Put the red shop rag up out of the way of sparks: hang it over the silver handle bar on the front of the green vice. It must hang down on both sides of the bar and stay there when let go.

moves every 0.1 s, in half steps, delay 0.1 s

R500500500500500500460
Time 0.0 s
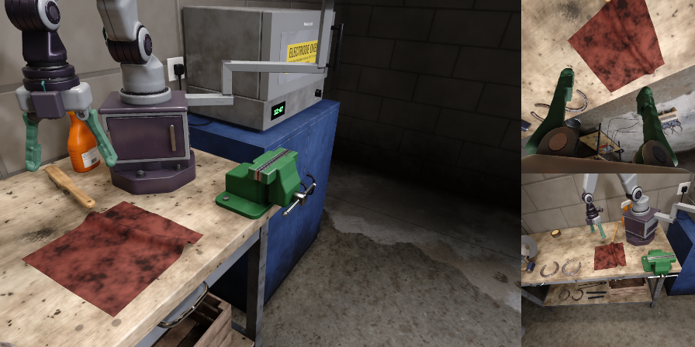C528 R426562368500600501598500521100

R510506502500492500500
R528514504500482500500
R542522508500474500500
R548526508500468500500
R550526509500466500500
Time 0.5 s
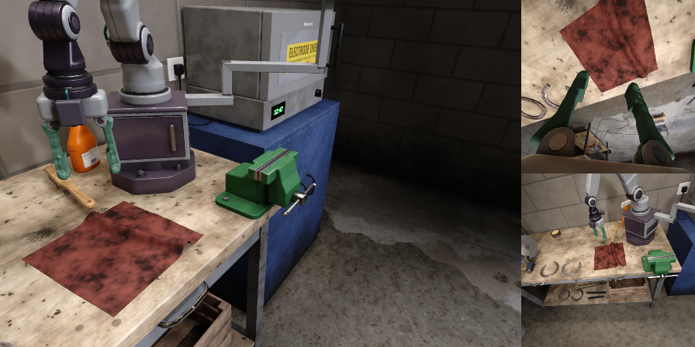C528 R432565368500600501594500533060

R550526509500466500500
R550528509501466498500
R550528509501466498500
R550528509498466499500
R548530508498466499500
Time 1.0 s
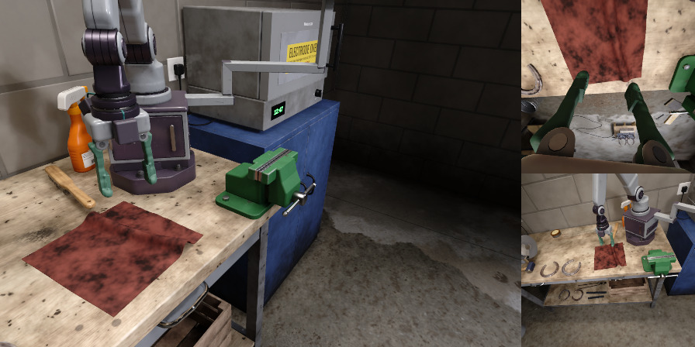C528 R446573371500600501578500562060

R546534509501466498500
R542536508501468498500
R538540506500468500500
R536546505498466499500
R528548504498466499500
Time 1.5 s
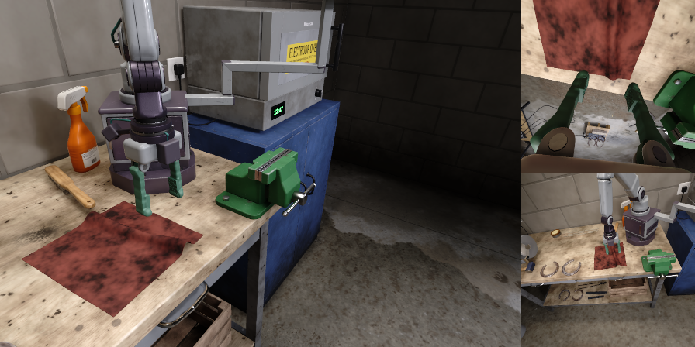C528 R459584374499600500552500586060

R518548505500470500500
R510536502501478498500
hold
hold
hold
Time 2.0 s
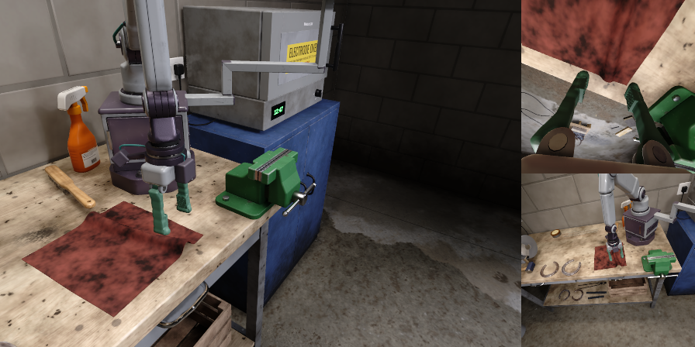C528 R463593374500600500534500594060

hold
R500522500
R503544499
R505558498500498500500
R507562498
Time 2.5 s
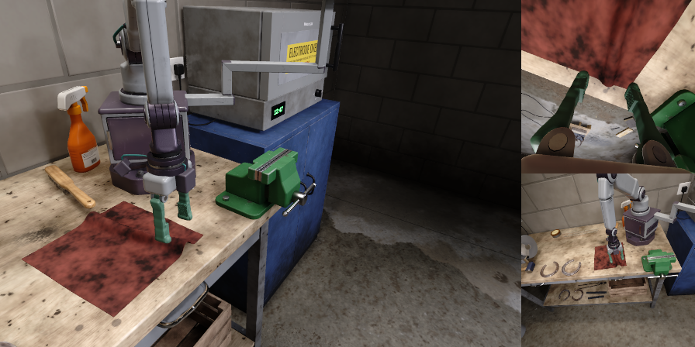C528 R463600374500600500534500594060

R506554500
R504538500
R502518501
R500504500
hold
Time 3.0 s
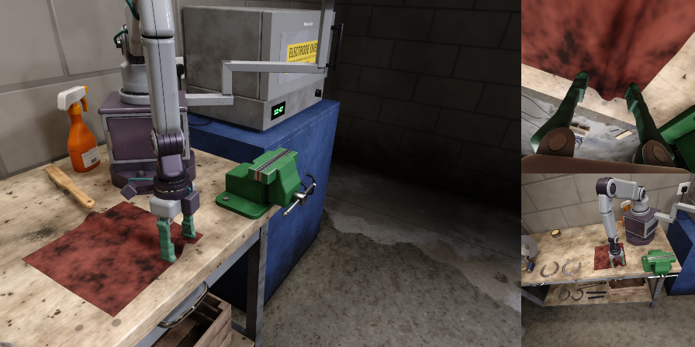C528 R464610374500600500533500594060

hold
R500506500500500500490
R500506500500500500490
R500506500500500500490
R500506500500500500490
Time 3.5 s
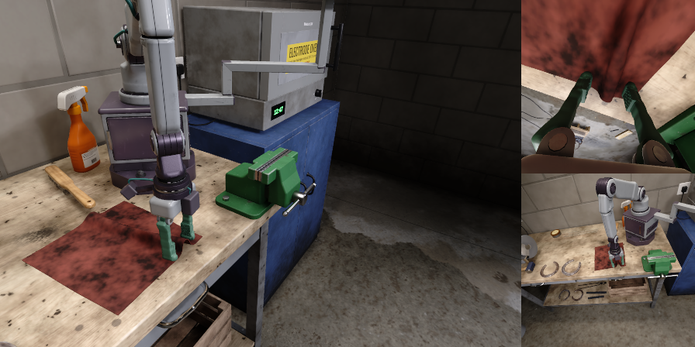C528 R464610374500600500533500594050

R500506500500500500490
R499506502500500500490
R499506502500500500490
R499504502500500500490
R500504500500500500490
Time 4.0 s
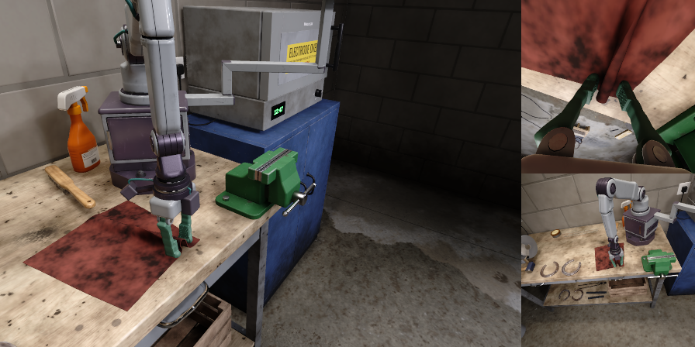C528 R464610374500600500533500594027

R500504500500500500490
R500504500500500500490
R499502502500500500494
R497502501500500500495
R498500499
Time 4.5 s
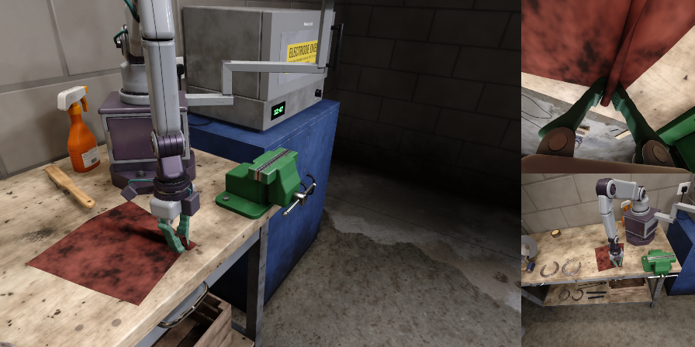C528 R464610374500600500533500594002

hold
hold
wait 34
R500490500
R500472500
R500450500
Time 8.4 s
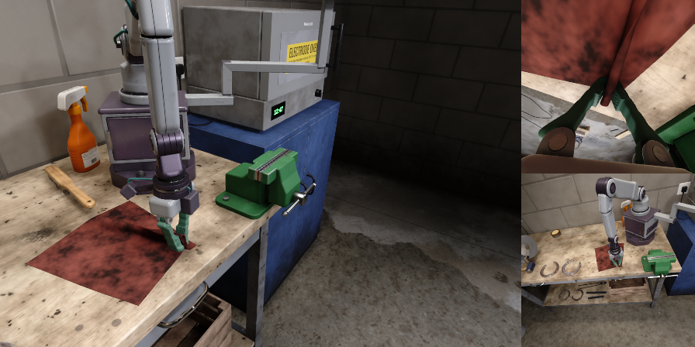C528 R464609374500600500533500594002

R500428500
R500412500
R502404501502502501500
R503400499
R505398498
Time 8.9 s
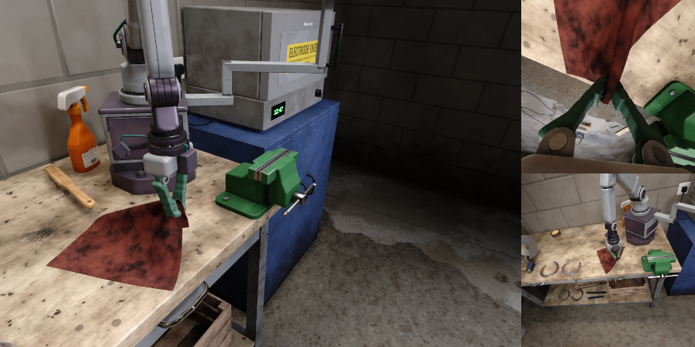C528 R464589374500600500534500594002

R512398496
R521400495
R528404494
R538406491
R549412489500502500500
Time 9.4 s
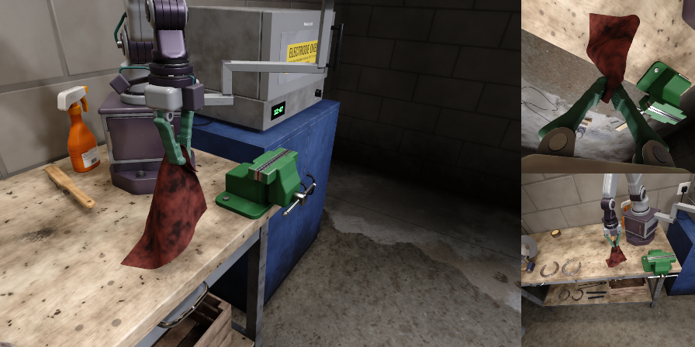C528 R470558373500600500534500594002

R559420486
R561434487
R561448487
R544470491
R521488495
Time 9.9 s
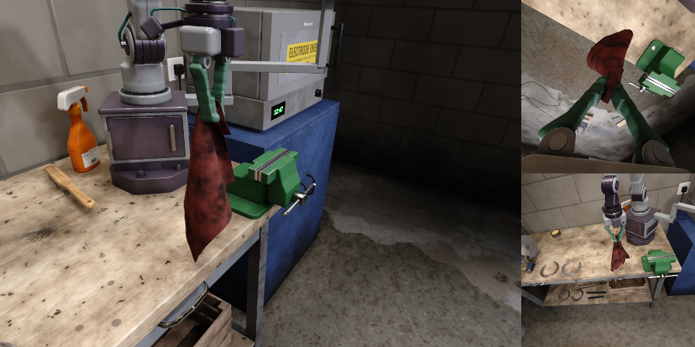C528 R485540370500600500534500594002

hold
hold
hold
hold
hold
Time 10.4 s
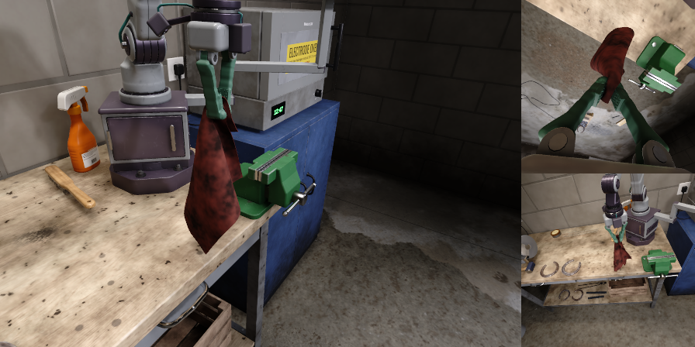C528 R486539370500600500534500594002

hold
hold
hold
hold
hold
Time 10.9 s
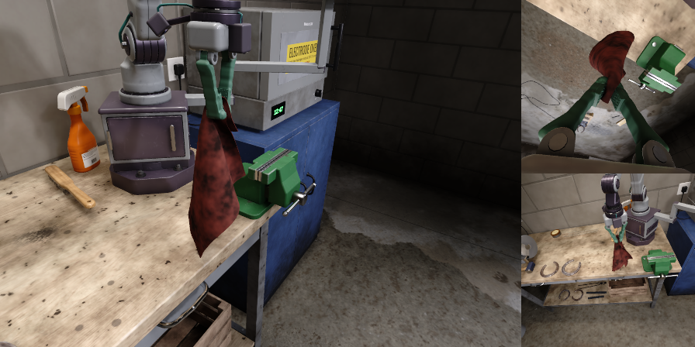C528 R486539370500600500534500594002

hold
hold
hold
hold
hold
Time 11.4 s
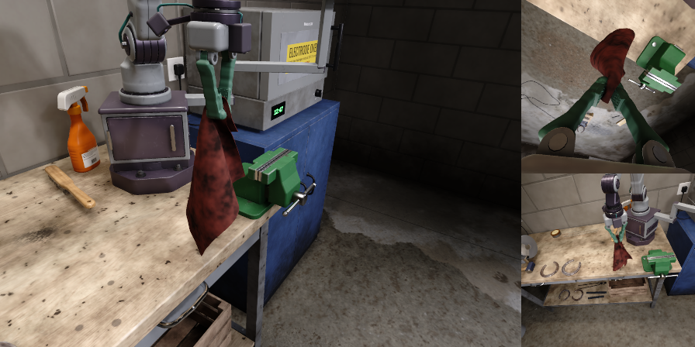C528 R486539370500600500534500594002

hold
hold
hold
hold
hold
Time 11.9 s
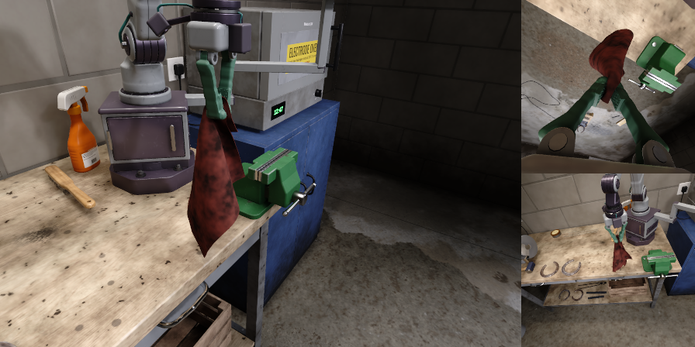C528 R486539370500600500534500594002

hold
hold
hold
hold
hold
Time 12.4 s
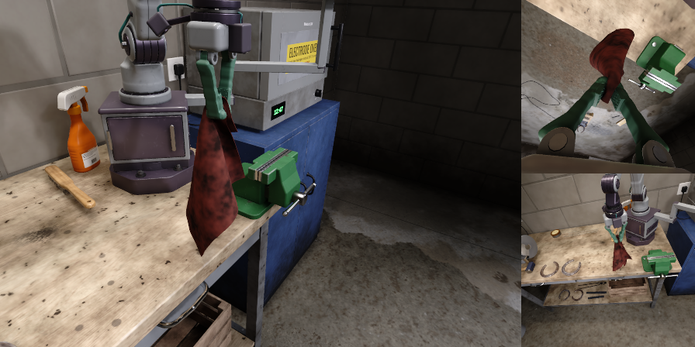C528 R486539370500600500534500594002

hold
hold
hold
hold
hold
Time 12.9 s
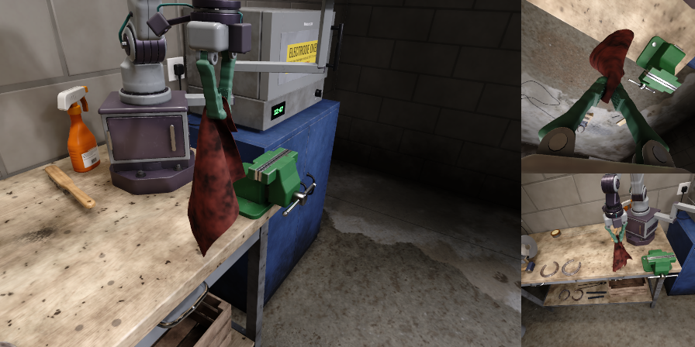C528 R486539370500600500534500594002

hold
hold
hold
hold
hold
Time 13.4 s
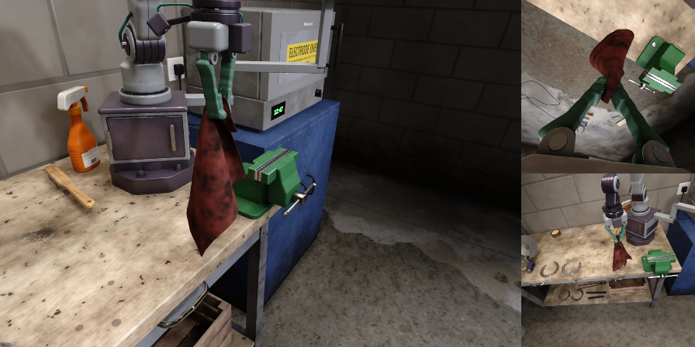C528 R486539370500600500534500594002

hold
hold
hold
hold
hold
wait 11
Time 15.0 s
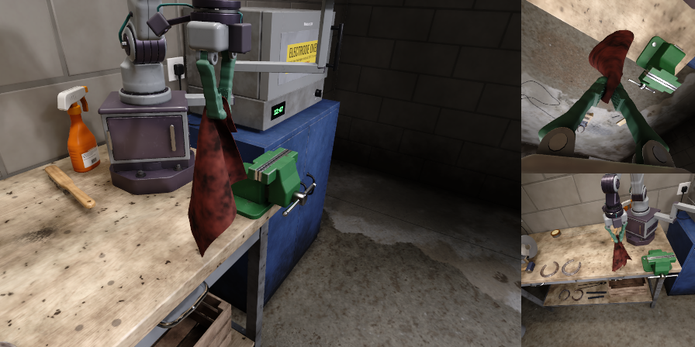C528 R486539370500600500534500594002

hold
hold
hold
hold
hold
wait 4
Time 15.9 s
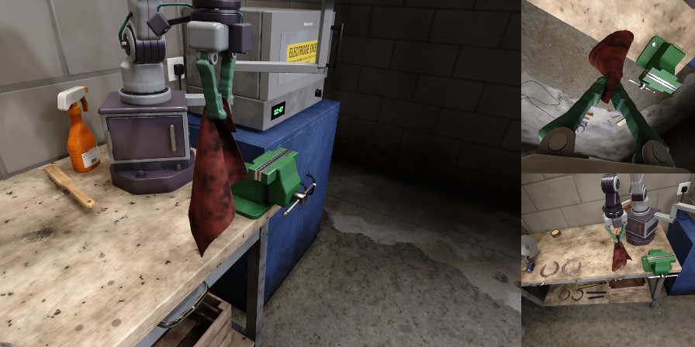C528 R486539370500600500534500594002

hold
hold
hold
hold
hold
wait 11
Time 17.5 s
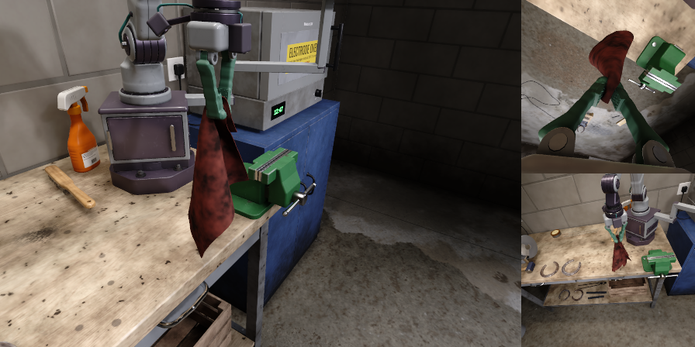C528 R486539370500600500534500594002

hold
R524502494
R550504487
R570512484
R583526485
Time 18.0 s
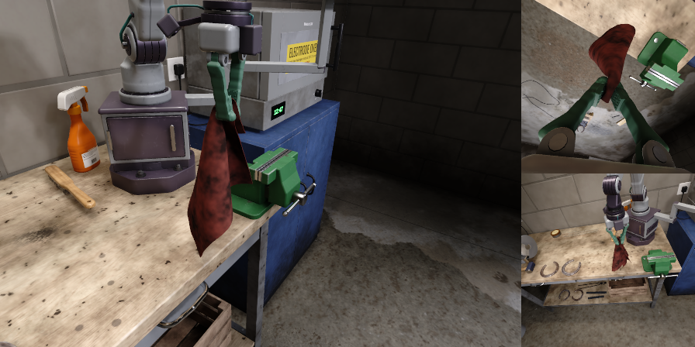C528 R492539368500600500534500594002

R569554494
R543582506
R514598518
R493598529
R492586544
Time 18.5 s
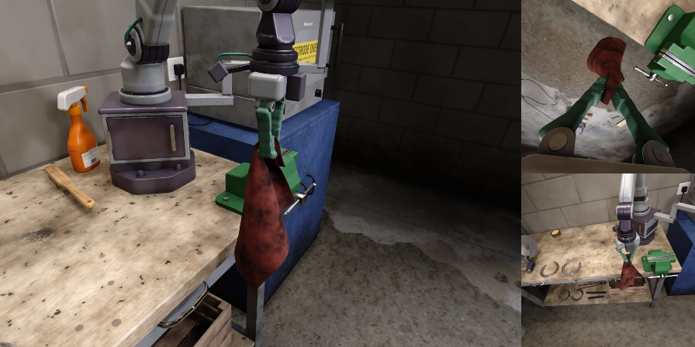C528 R506554368499600500534500594002

R497566559
R505542570
R516522577
R523510573
R530506563
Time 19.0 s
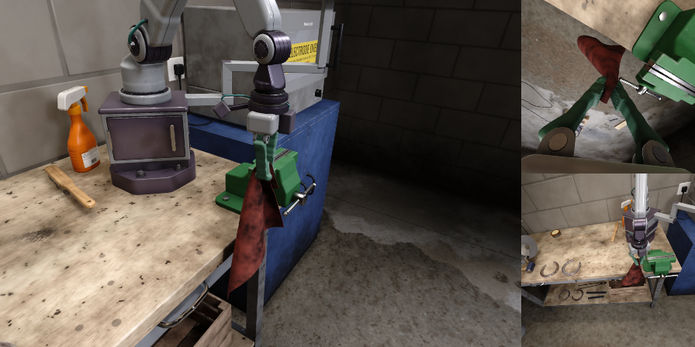C528 R506573385500600500535501594002

R535502554
R540500552
R542500546
R544500541
R548502531
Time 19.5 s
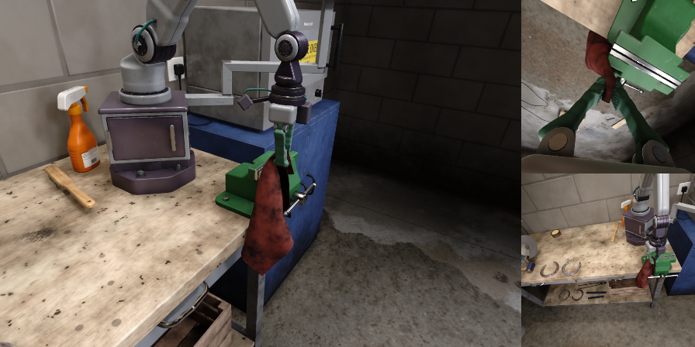C528 R516574401499600499535501594002

R553504518
R558510499
R562516479501500498500
R562524466
R563532460
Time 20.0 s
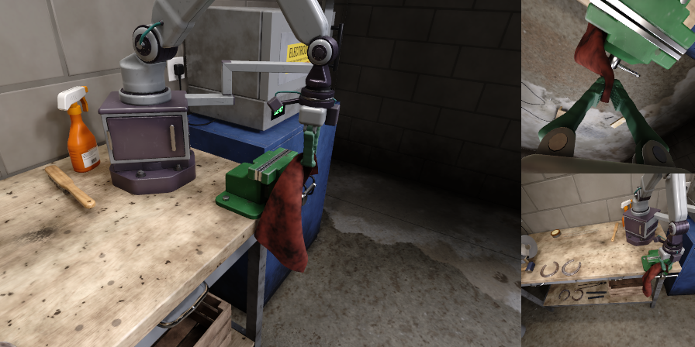C528 R531576404499600500535500594002

R558544460
R550558464
R539570472
R525578480
R511580489
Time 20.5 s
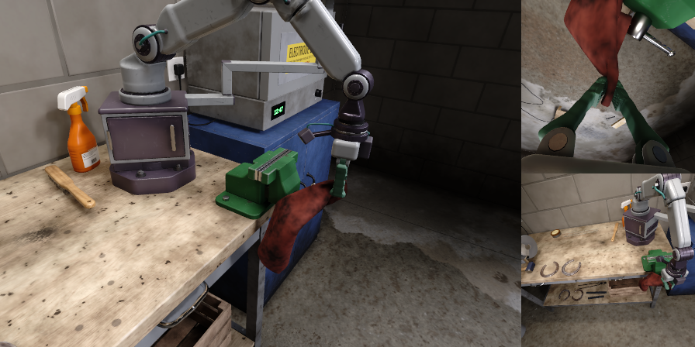C528 R546590394499600500534500594002

R498574495
R493562497
R492548499
R495526502
hold
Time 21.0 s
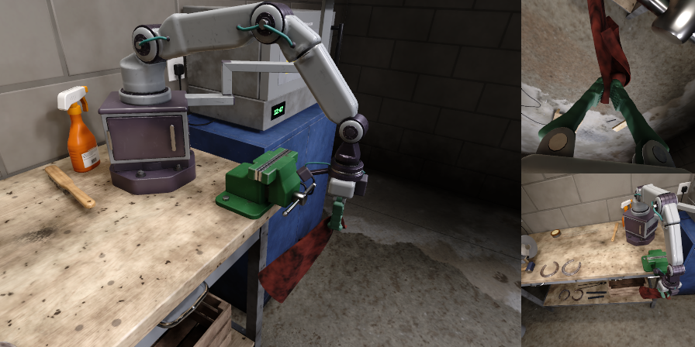C528 R546608393500600500535500594002

hold
hold
hold
hold
hold
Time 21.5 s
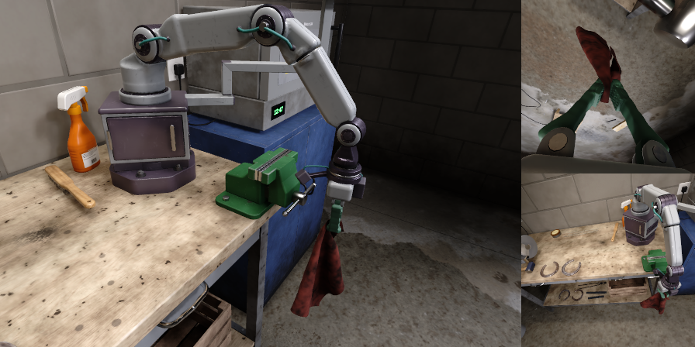C528 R546609393500600500535500594002

hold
hold
hold
hold
hold
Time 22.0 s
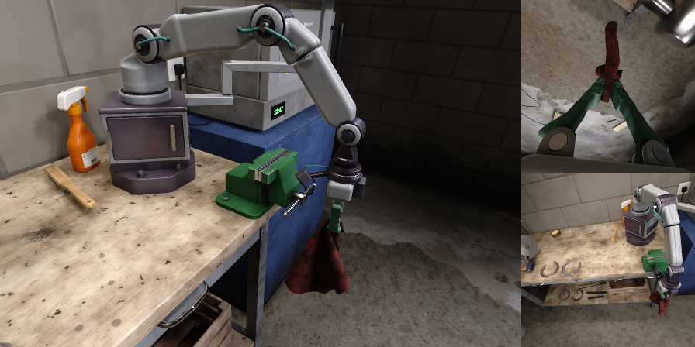C528 R546609393500600500535500594002

hold
hold
hold
hold
hold
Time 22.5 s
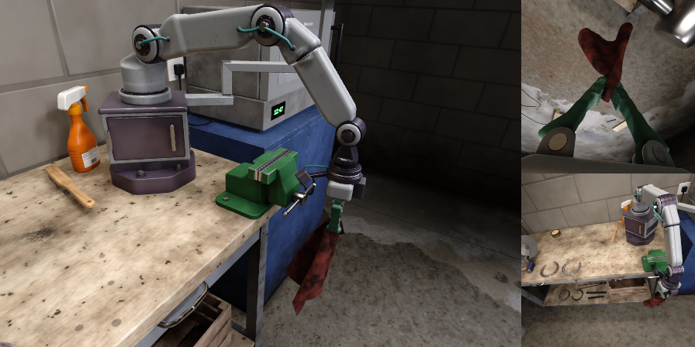C528 R546609393500600500535500594002

hold
hold
hold
hold
hold
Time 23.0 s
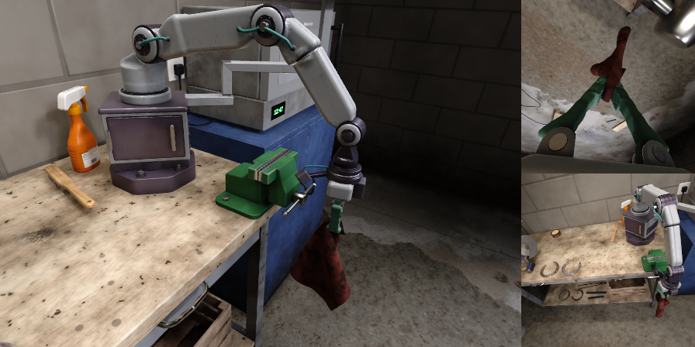C528 R546609393500600500535500594002

hold
hold
hold
hold
hold
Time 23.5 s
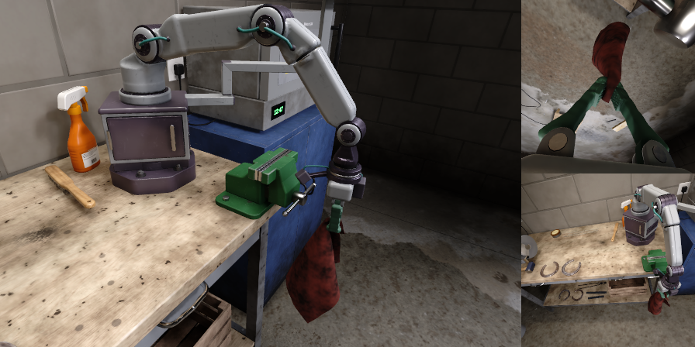C528 R546609393500600500535500594002

hold
hold
hold
hold
hold
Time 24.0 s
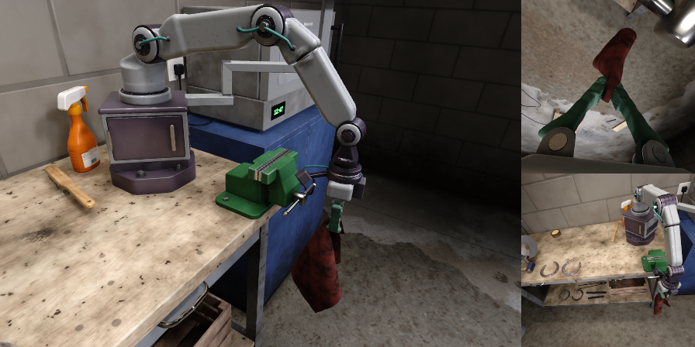C528 R546609393500600500535500594002

hold
hold
hold
hold
hold
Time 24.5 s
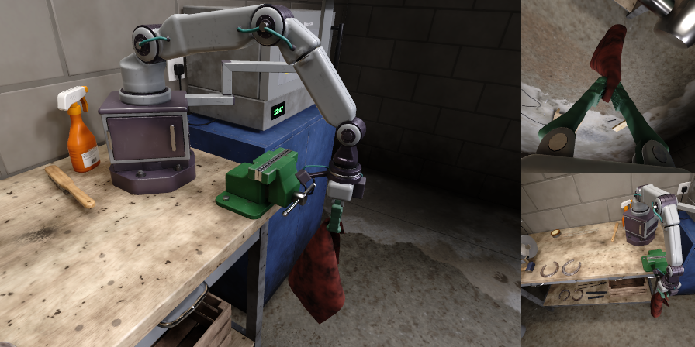C528 R546609393500600500535500594002

hold
hold
hold
hold
hold
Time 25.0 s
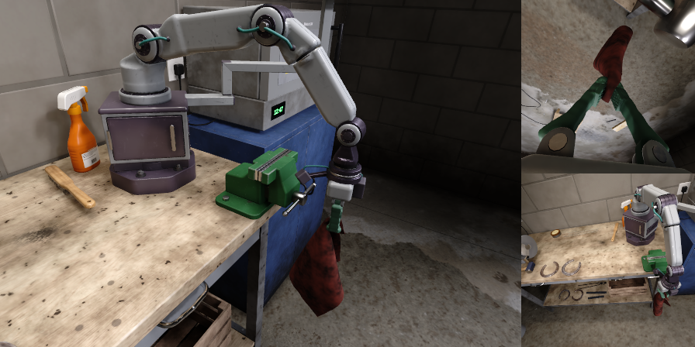C528 R546609393500600500535500594002

hold
hold
hold
hold
hold
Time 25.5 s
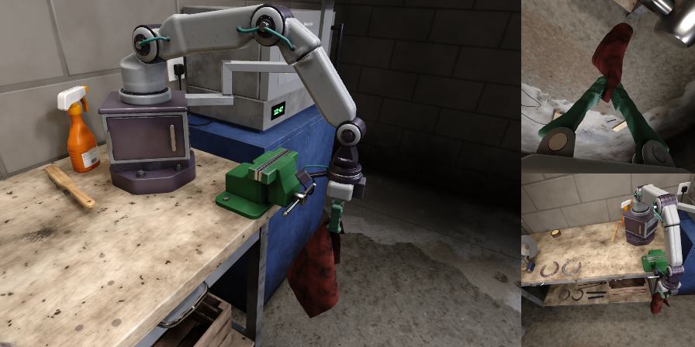C528 R546609393500600500535500594002

hold
hold
hold
hold
hold
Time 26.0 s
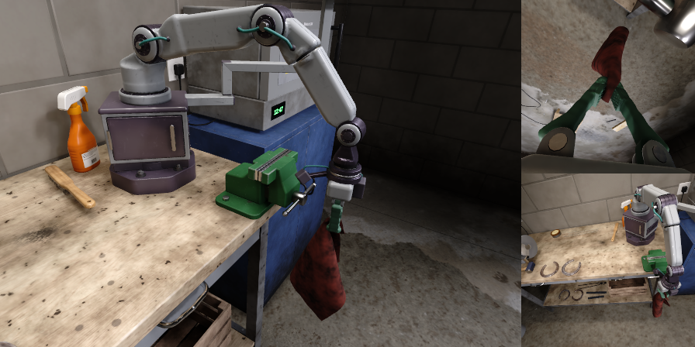C528 R546609393500600500535500594002

hold
hold
hold
hold
hold
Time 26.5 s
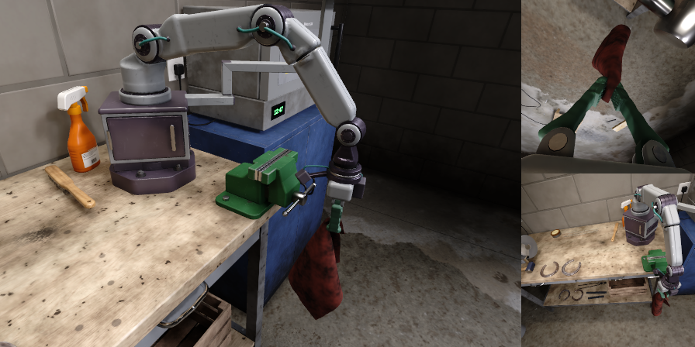C528 R546609393500600500535500594002

hold
hold
hold
hold
hold
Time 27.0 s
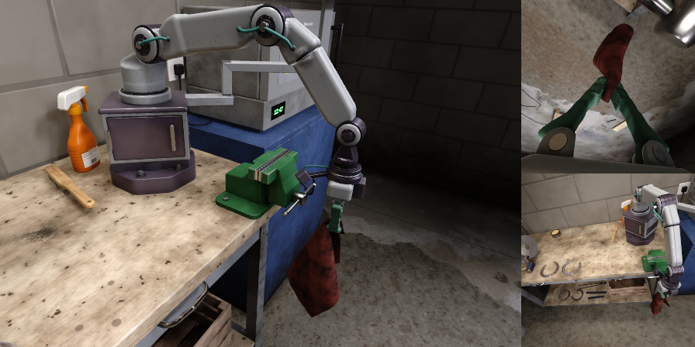C528 R546609393500600500535500594002

hold
hold
hold
hold
hold
